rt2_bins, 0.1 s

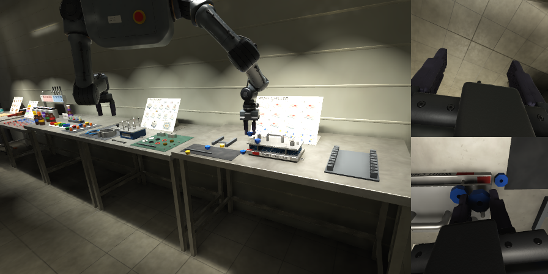R 150 -493 140, 0 -1 -100, 37 93 0, 30. L 342 361 260, 0 0 -100, -29 -96 0, 94. Base. Camera -1034 -328 505, 95 6 -30, 4 -100 -8

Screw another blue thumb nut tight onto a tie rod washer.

0 129 106 132 128 128 131 253 128 128 128 128 128 128 0 128 128 128
